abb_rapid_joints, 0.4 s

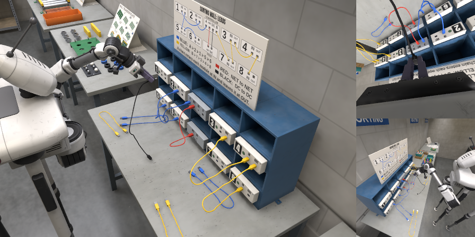R joints -91 109 49 113 -114 -77 -18, 663 119 460, 63 -20 -75, 30 95 0, 12. Torso joints 608. Base. Camera 176 -976 1173, 39 68 -62, 87 -50 0
MoveAbsJ [-91.4,109.1,48.8,112.7,-114.0,-77.2,-18.3], vmax, fine, tool0;
g_MoveTo 11.7;
Set_torso [607.7];
Set_base [0.0,0.0,0.0];

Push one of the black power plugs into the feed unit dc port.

MoveAbsJ [-84.5,109.0,54.7,123.7,-108.5,-74.8,-31.2], vmax, fine, tool0;
g_MoveTo 0.0;
Set_base [0.2,0.0,0.0];
